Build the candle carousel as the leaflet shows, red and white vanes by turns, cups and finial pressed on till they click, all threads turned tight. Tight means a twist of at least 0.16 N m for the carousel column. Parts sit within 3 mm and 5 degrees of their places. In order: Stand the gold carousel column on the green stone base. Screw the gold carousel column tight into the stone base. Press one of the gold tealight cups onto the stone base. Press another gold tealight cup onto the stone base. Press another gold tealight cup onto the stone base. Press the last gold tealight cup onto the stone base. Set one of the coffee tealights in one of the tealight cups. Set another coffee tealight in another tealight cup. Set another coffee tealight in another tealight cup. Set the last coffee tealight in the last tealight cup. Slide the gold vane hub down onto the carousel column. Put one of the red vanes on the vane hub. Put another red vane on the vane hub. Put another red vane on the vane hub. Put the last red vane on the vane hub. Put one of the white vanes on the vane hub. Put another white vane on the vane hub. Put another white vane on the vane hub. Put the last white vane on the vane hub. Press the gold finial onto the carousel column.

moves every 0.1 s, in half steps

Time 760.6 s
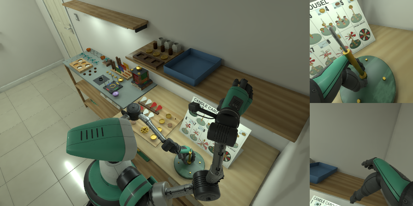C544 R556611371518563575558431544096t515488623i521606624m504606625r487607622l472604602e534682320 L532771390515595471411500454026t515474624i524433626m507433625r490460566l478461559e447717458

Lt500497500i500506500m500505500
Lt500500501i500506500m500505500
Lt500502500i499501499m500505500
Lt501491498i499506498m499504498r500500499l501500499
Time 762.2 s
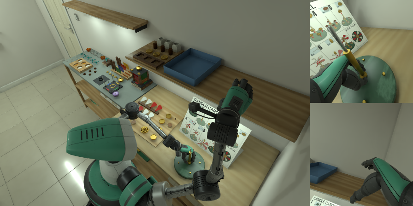C544 R557611371518564575558431544096t515488623i521606624m504606625r487607622l472604602e534682320 L532771391507595469403500478017t518470624i524438626m505439624r491459557l479460552e443717461

L502498499500540500500
L502498499498540501500
L502498499498538501500t497474490m501510496r500498499l500499499
L499498498499530498500
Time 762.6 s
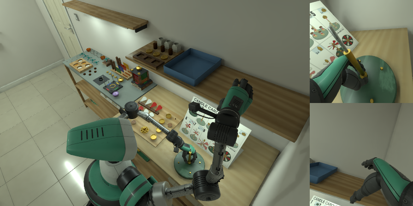C544 R557611371518564575558431544096t515488623i521606624m504606625r487607622l472604602e534682320 L532771391498595468400499506017t519471624i523438626m505440624r490458556l478458551e443716462

L499498498499520498500
L499498498500498500500t494473490m500509497
hold
hold
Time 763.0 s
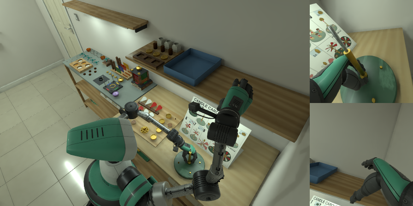C544 R556611371518563575558431544096t515488623i521606624m504606625r487607622l472604602e534682320 L532771391498595468400501509017t518471624i523438626m505440624r490457556l478458551e442717462

hold
Lt494473489
hold
L500500500498514501500
L500500500500528503500
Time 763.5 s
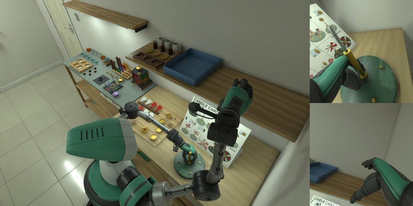C544 R556611371518563575558431544096t515488623i521606624m504606625r487607622l472604602e534682320 L532771391496595468401500512017t518471624i523438626m505440624r490457556l478458551e442717462

L499500498500536503500t493473489m501508497
L499500498498538501500
L497500497498528501500
hold
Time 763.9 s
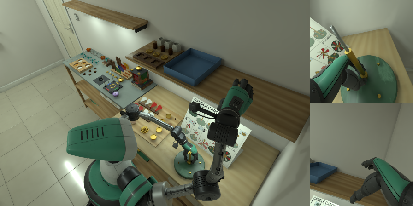C544 R557611371518564575558432544096t515488623i521606624m504606625r487607622l472604602e534682320 L533771391489595470406500534017t515470624i524437626m505440624r490457556l478458551e444721460

hold
L499498498500500500500
hold
hold
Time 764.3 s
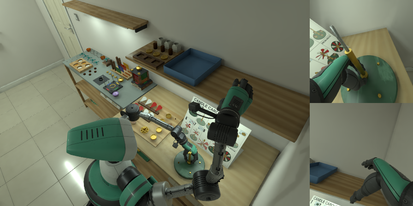C544 R557611371518564575558431544096t515488623i521606624m504606625r487607622l472604602e534682320 L533771391489595470406500534017t515471624i524437626m505440625r490457556l478458551e444721460

hold
L500500500500500500500
Lt495474489i498518493m501507497
hold
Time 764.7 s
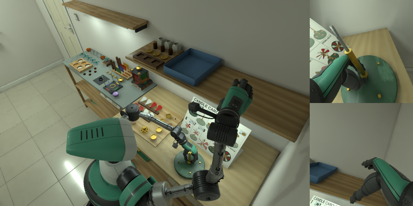C544 R556611371518563575558431544096t515488623i521606624m504606625r487607622l472604602e534682320 L533771391490595470406500533017t515471624i525437626m506440624r490457556l478458551e444721460

hold
L499498498
Lt501488496i497509497m500503499
Lt510508504i499500500m499499500
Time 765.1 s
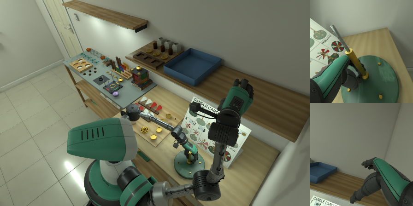C544 R557611371518564575558432544096t515488623i521606624m504606625r487607622l472604602e534682319 L533771392489595470406500534000t504457618i525439625m507443623r490457556l478458551e444721460

Lt509516506i500497500m499496501
Lt509515505i501497500m500495501
Lt509510503i500498500m500496501
Lt505505500i500498500m500496500
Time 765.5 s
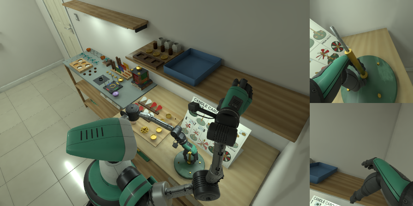C544 R556611371518563575558431544096t515488623i521606624m504606625r487607622l472604602e534682320 L532771391489595470406500534022t513473624i525435626m506438625r490457556l478458551e444721460

Lt503504500i500497500m500497500
Lt501502500
Lt500500501i499498500m500497501r500502504l500502503
Lt500498501i499500500l500501503
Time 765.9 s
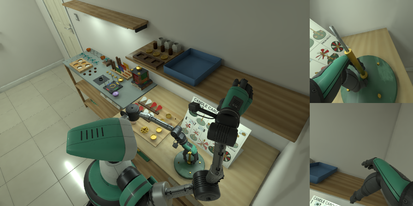C544 R556611371518564575558431544096t515488623i521606624m504606625r487607622l472604602e534682319 L533771391489595470406500534027t515475624i525432626m506435625r490458558l478459552e444721460

Lr500502507l501502505
Lt500499500m500499500r500500504l501501502
Lm500499500r500500502l501502504
L501494504500502500500t500504500i499496500m500495500r500500502
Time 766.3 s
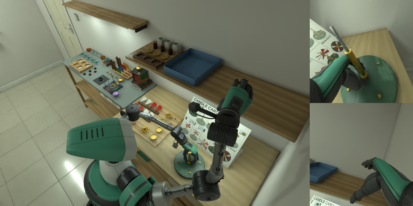C544 R556611371518563575558431544096t515488623i521606624m504606625r487607622l472604602e534682320 L533771391489595470406500534027t515474625i524432626m506433625r490459562l479461557e444721460

L502484511498504501500t500509500i499491500m500490500
L506476519t500511500i500489500m500488500r500500502l500500502
L510470526i500492500m500492500r500500502
L501472534
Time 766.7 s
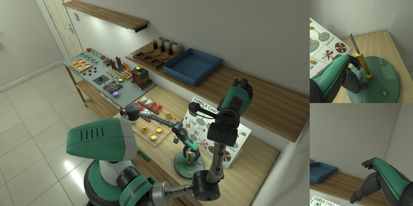C544 R556611371518563575558431544096t515488623i521606624m504606625r487607622l472604602e534682320 L534766396488594469407500536049t515485625i524421626m506421625r490459565l479461559e443720461

L478482541r500501501
L450492549503502500500
L425496563504504499500e425492550
L410496574506504498500e402490555
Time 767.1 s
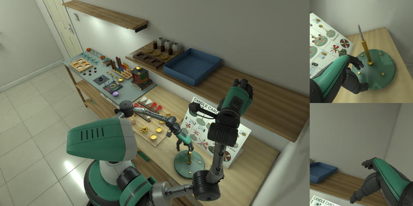C544 R557611371518563575558431544096t515488623i521606624m504606625r487607622l472604602e534682320 L522764408489595472407500537050t515486625i524421626m506421625r490460566l479461559e433719468

L402496576509504498500e393492548
L400494574513506497500e388492540
L399494573514508495500e388492530
L399494573516508494500e384492520
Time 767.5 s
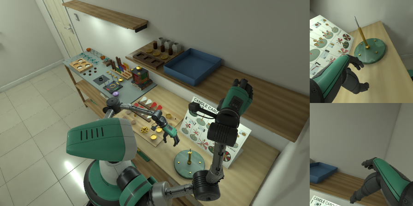C544 R556611371518563575558431544096t515488623i521606624m504606625r487607622l472604602e534682319 L501763424492598481409500541050t515486625i524421626m506421625r490460566l479461559e409717477

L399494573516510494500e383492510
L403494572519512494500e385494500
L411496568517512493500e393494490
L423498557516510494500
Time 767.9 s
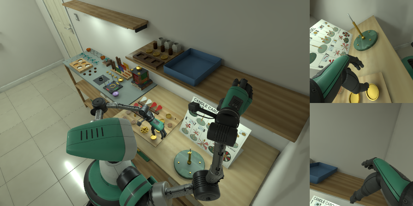C544 R556611371518563575558431544096t515488623i521606624m504606625r487607622l472604602e534682320 L482762440497600494412501547050t515486625i524421626m506421625r490460566l479461559e384716477

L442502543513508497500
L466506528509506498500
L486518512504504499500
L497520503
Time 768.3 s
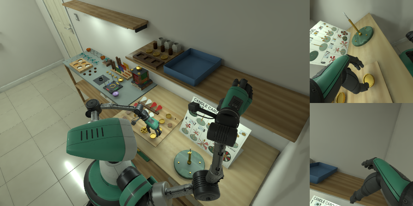C544 R556611371518563575558431544096t515488623i521606624m504606625r487607622l472604602e534682320 L475765445499600499414500551050t515486625i524421626m506421625r490460566l479461559e374716475

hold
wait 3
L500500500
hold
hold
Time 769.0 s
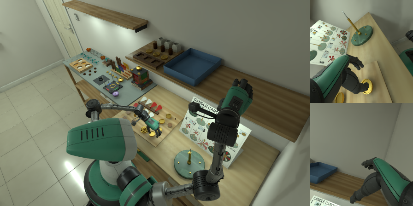C544 R556611371518563575558431544096t515488623i521606624m504606625r487607622l472604602e534682320 L476766445499600500414500551050t515486625i524421626m506421625r490460566l479461559e374716475

L495492507500504500500
L491486514500512500500
L486486523500522500500
L483492526502530499500
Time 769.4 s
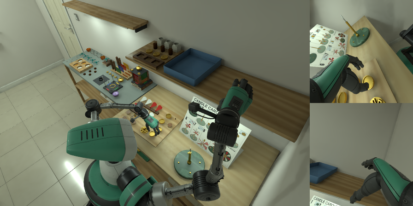C544 R556611371518563575558431544096t515488623i521606624m504606625r487607622l472604602e534682320 L473763448499600500420500560050t515486625i524421626m506421625r490460566l479461559e373716475

L486496523500526497500
L490502516499520498500
L495510510
L500516503
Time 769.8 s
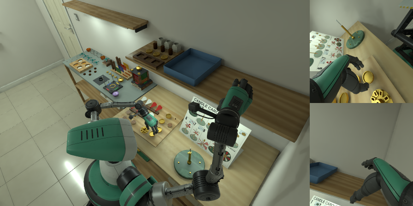C544 R556611371518563575558431544096t515488623i521606624m504606625r487607622l472604602e534682320 L472765451501600500428501570050t515486625i524421626m506421625r490460566l479461559e373717475

L500512500
hold
hold
L500500500
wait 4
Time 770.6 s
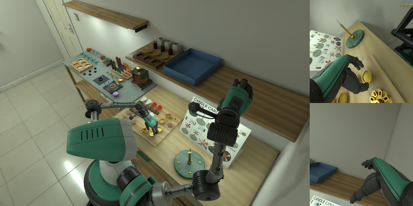C544 R556611371518563575558431544096t515488623i521606624m504606625r487607622l472604602e534682320 L472766452500600500428501569050t515486625i524421626m506421625r490460566l479461559e373717475

L499514498501502502500
L499530498
L500534500
L500526500
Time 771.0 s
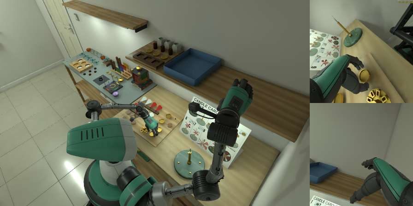C544 R556611371518564575558431544096t515488623i521606624m504606625r487607622l472604602e534682320 L472772451500600500429500570050t515486625i524421626m506421625r490460566l479461559e373718475

L500514500
L500504500
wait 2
Lt500494500i500505500m500505500
hold
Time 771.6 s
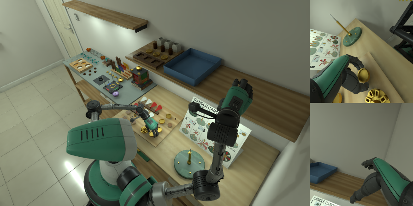C544 R556611371518563575558431544096t515488623i521606624m504606625r487607622l472604602e534682320 L472773451500600500429500570048t515485625i524422626m506422625r490460566l479461559e373719475

Li500506500m500505500
Lt500500499i500506500m500505500
Lt500497499i500502499m500502499
Lt501489498i500503499m500503499r500500498l500499499
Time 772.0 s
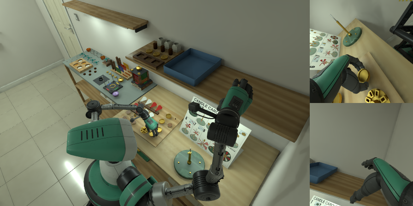C544 R556611371518563575558431544096t515488623i521606624m504606625r487607622l472604602e534682320 L472773451500600500429500570042t515483624i524427626m506427626r490460566l479461559e373719475

Lt501481497i499505499m500505498r500500497l501500497
Lt501481497i499507499m500507498l501499497
Li499509499m500509498r500500497
Li499510498r500500497l501499498
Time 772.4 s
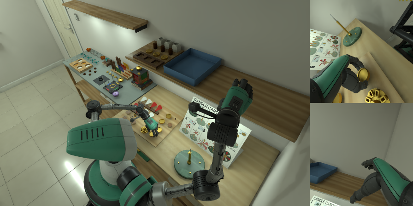C544 R556611371518563575558431544096t515488623i521606624m504606625r487607622l472604602e534682320 L472773451500600500429500570039t515479624i524426626m506426625r490460563l479460556e373719475

Ll500500498
Lr500500497l500500498
hold
L500490500r500499497l500499498
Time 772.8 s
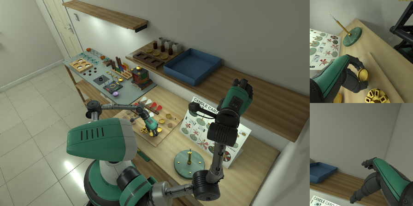C544 R556611371518563575558431544096t515488623i521606624m504606625r487607622l472604602e534682320 L472773451500600500429500570039t515480624i524427625m506426625r490460559l479460554e373719475

L500474500
L509468492
L524478482500498500500r499499499l500499498e525490507
L549488465
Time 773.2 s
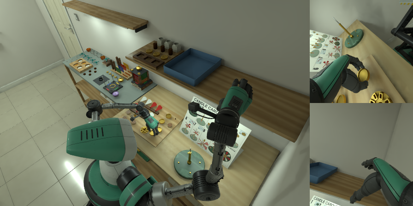C544 R556611371518564575558431544096t515488623i521606624m504606625r487607622l472604602e534682320 L474768450500600500428500570039t515480624i524427625m506426625r490459557l479459552e376718476

L577490445
L595490432t502482496r500499499
L601484427e616496507
L601482424500500497500e618490498
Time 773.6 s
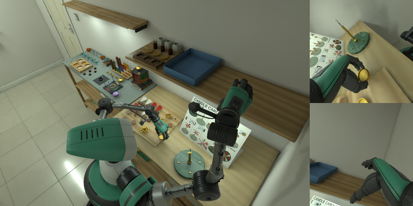C544 R557611371518564575558431544096t515488623i521606624m504606625r487607622l472604602e534682320 L492766437499600500428499569039t515480624i524427625m506426625r490458556l478458551e397718478

L603482423500498497500e617488488
L604486424500490497500e613488477
L604488424500480497500e608484469
L599494428500474497500e600484462
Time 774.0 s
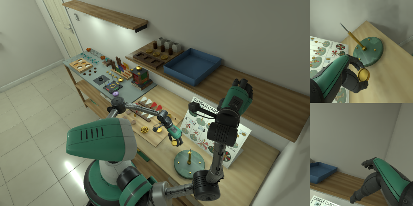C544 R556611371518564575558431544096t515488623i521606624m504606625r487607622l472604602e534682319 L514763420500600500423500564039t515480624i524427625m506426625r490458556l478458551e422715474

L595500435500472497500e592486456
L581502444502476496500e578490455
L562504459502482496500e558494463
L537510475500490497500e537500475
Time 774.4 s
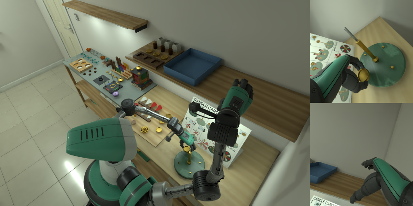C544 R557611371518564575558431544096t515488623i521606624m504606625r487607622l472604602e534682319 L532763408500600501414500551039t515480624i524427625m506426625r490458556l478458551e439712465

L516520491
L503518500
L498508501
hold
